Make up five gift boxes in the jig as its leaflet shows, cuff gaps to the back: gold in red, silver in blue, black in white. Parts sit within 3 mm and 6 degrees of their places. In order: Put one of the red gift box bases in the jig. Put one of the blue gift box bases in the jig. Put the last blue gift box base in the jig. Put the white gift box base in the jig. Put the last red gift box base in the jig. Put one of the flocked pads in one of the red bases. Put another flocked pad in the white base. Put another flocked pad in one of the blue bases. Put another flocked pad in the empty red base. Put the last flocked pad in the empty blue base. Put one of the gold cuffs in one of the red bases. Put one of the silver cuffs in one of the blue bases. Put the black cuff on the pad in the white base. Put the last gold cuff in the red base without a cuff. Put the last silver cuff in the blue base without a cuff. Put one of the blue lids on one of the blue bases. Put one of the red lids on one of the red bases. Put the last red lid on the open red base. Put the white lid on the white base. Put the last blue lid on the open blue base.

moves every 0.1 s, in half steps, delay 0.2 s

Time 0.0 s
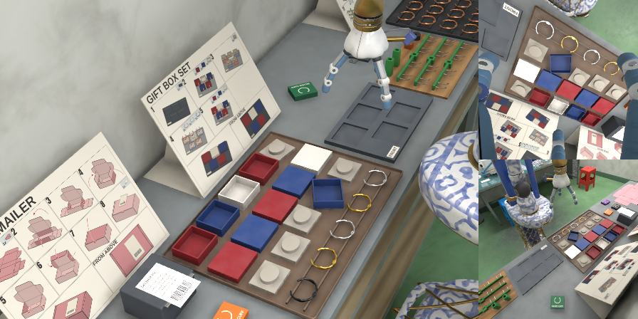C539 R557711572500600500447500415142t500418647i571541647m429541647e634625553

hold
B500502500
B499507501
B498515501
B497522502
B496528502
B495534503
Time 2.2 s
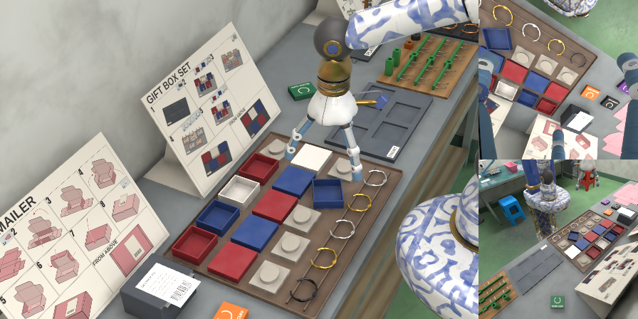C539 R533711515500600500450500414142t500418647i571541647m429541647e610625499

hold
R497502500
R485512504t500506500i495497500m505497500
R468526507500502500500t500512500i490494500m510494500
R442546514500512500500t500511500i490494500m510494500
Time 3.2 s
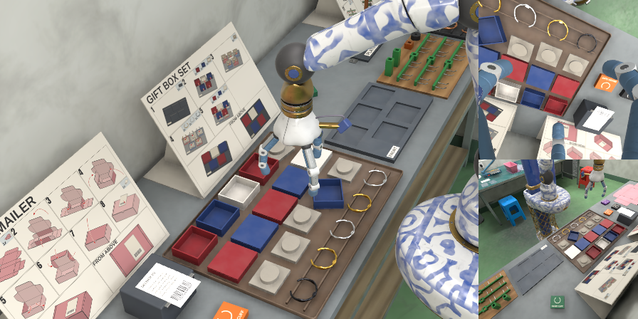C539 R517724519501600500438500422115t500433647i556533647m444533647e591628506

R405580520502552503500t500508500i496498500m504498500
R405578520501554504500i500499500m500499500
R405578520501554504500t500505500i487492499m513492499
R403580521502550503500t500498500i499499500m501499500
R403580521502546503500t500502500
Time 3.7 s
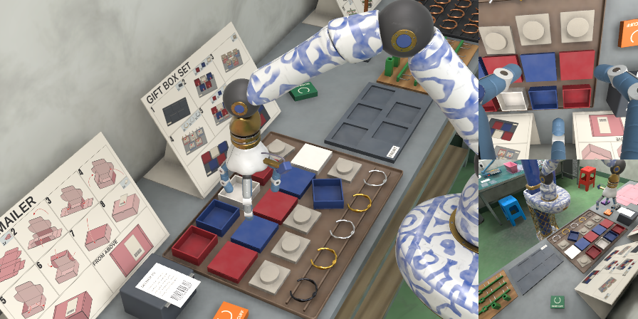C539 R490747524501600499408501461095t500444647i548527647m452527647e563643512

R403580518501542504500
R408578517501534504500
R413574518501524504500
R434560512
R458542507
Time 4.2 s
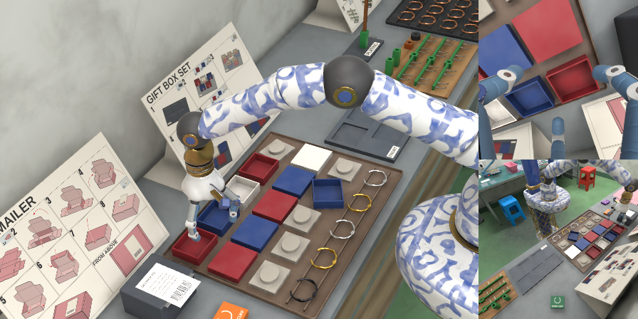C539 R466768529501600500400501497091t500446647i546526647m454526647e540669514

R480520503
R493506500501500502500
R498500501
hold
R500502500
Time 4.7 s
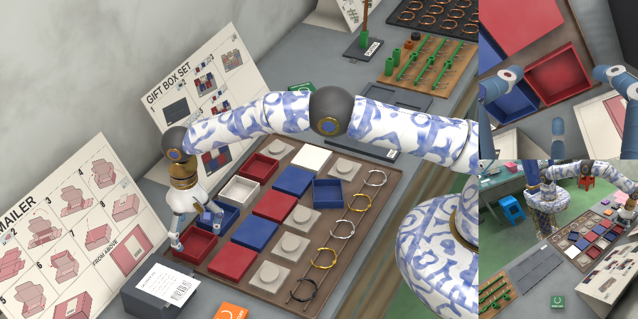C539 R458776531501600500400501500091t500446647i546527647m454527647e533686515

R501518502
R504534502500502500500
R502544503
R501542502
R500526500
R500508500
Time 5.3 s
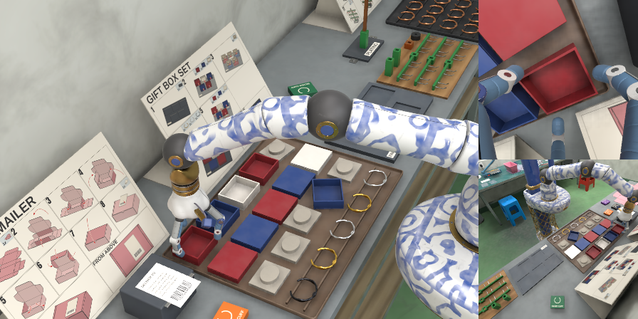C539 R459782531501600500400501501091t500446647i546527647m454527647e533689515

hold
hold
Rt500502500i498499500m502499500
Rt500504500i496498500m504498500
Rt500505500i496498500
Rt500505500i496498500m504498500
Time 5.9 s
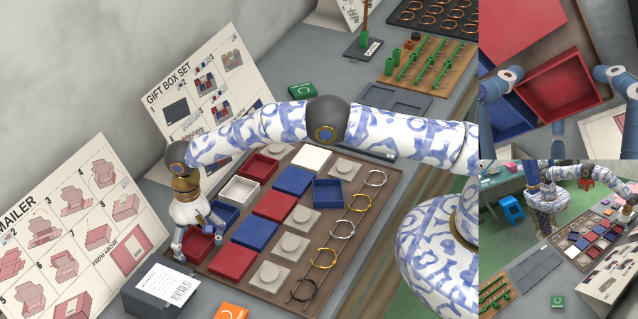C539 R459786531500600500400500501089t500447647i546526647m454526647e532691515

Rt500499500i500500499m500500499
Rt500503500i495497500m505497500
Rt500507499i491495499m509494499
Rt500510499i488493499m512493499
R500498500
R500488500
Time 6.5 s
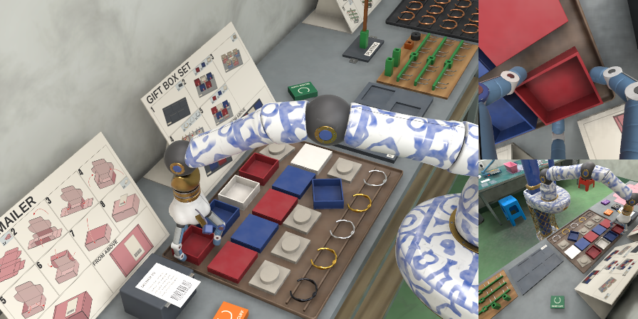C539 R459786531500600500400500501082t500450647i542524647m458525647e532691515

R500476500m510493499
R502464499
R504458502i491494499
R522458519
R543462537
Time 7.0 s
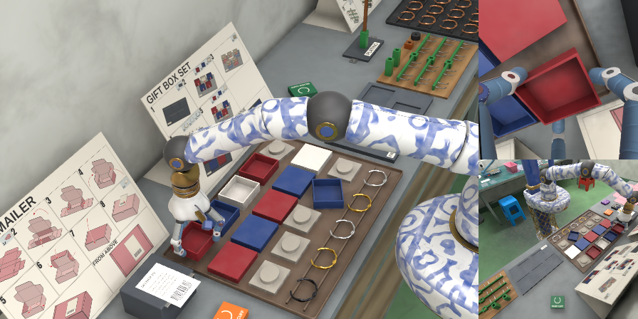C539 R459781531500600500400500501081t500451647i541524647m459524647e533688515

R570474559
R590486575500500500500
R600494585
R601498586502500499500i491493499m509492499
R600500585e544454532
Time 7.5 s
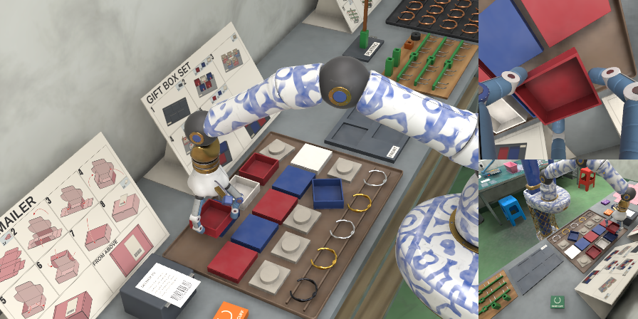C539 R472774543499600500400499501081t500451647i541524647m459524647e541671521

R600500582502500499500e543460533
R601498584502502499500
R600498585502502499500
R600500585503500498500
R599500583
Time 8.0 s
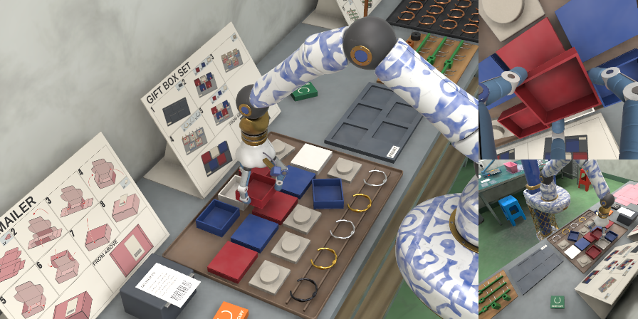C539 R498773565499600502400499501081t500451647i541524647m458524647e553658531

R600500582503500500500
R601500584503500500500
R599498583
R599498583503500498500
R599500583
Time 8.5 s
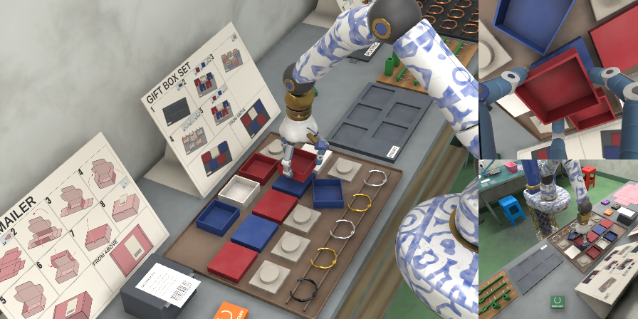C539 R524773587498600504400498501081t500451647i541524647m458524647e566653542

R599500583503500500500i492493499m509491499
R600500585503500500500
R601500584
R600500582503500500500
R599498583
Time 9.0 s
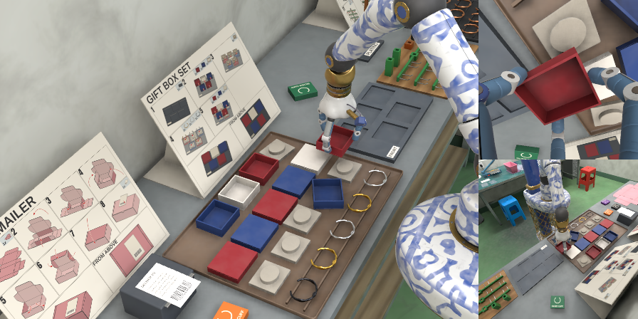C539 R550773610498600506400498501081t500450647i541523647m458523647e580654554

R599498583504500499500
R599500583
R599500583
R599500583
R596506580
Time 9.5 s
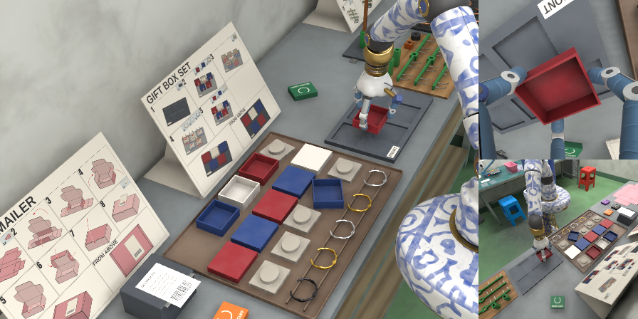C539 R574773630498600508400498501081t500450647i541523647m458523647e595659565

R587512575
R564522554
R538526534
R517518515t500510499i493493499
hold
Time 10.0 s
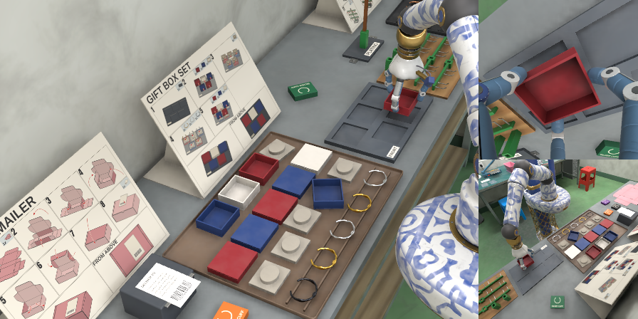C539 R600776652498600508400498501081t500450647i541523647m458523647e608673575

hold
hold
hold
hold
R497504500
R497510500501500502500
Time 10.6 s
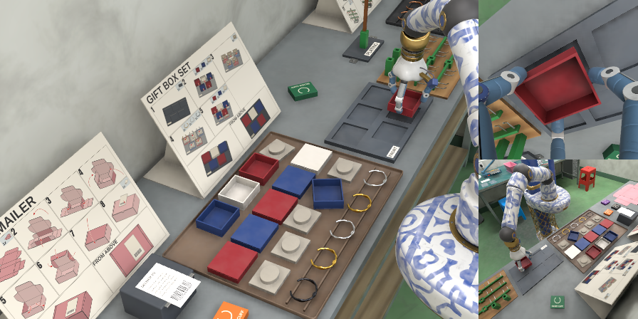C539 R602778653498600509400498501081t500450647i541523647m458523647e609675577

R497512500
R499510498
R499510498
R497512500i494493499m508491498
R497510500
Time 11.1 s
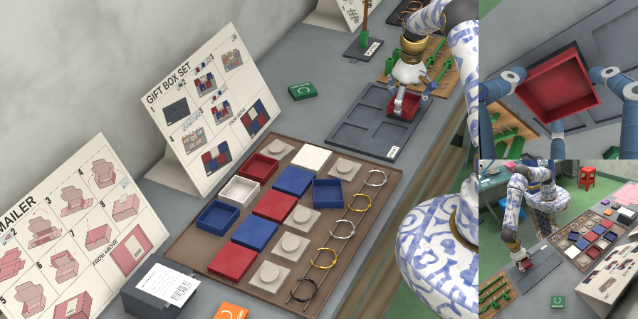C539 R601781653497600510400497501081t500450647i541523647m458523647e609676577

R499508498
R502504496
R502502493
R502504496497500500500
R500506500492500499500
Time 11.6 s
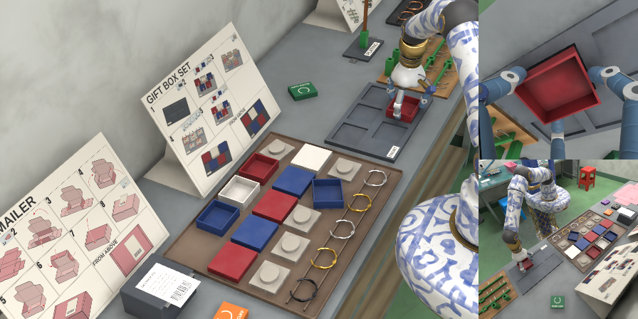C539 R601783653497600510400497501081t500450647i542522647m458523647e609677577

R498508504489500498500
R496508505490498497500
R498506504493498498500
hold
hold
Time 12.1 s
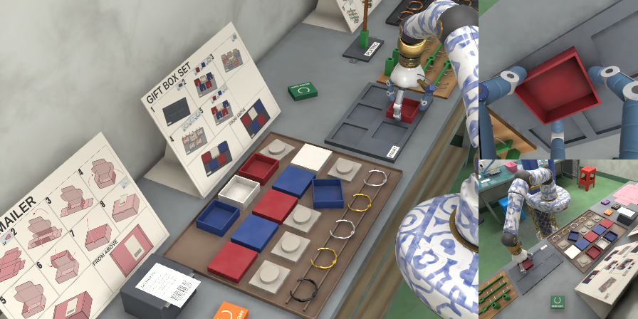C539 R601785653499600503400499500081t500450647i542522647m458523647e608682579

hold
R500500500t500506500i497497500m504495500
Rt500501500i499500500m500499500
Rt500499500i501500500m499500500
Rt500499500i502501500m499501500
Rt500498500i502501500m498501500
Rt500498500i503501500m498501500
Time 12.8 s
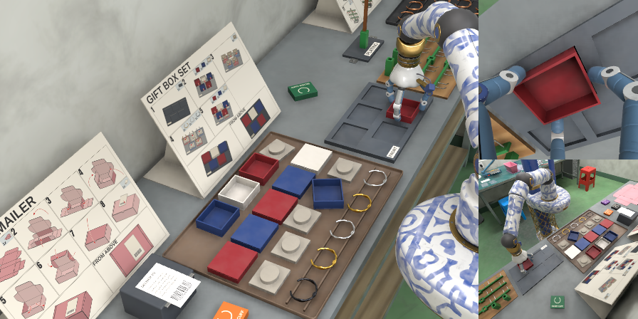C539 R601785653499600502400499500084t500448647i543523647m457524647e608684580

Rt500497500m498501500
Rt500499500i503502500m497502500
R500490500t500501500i502502500m498502500
R500470500i501502500
R487456490
R464456469i500501500
R437466450
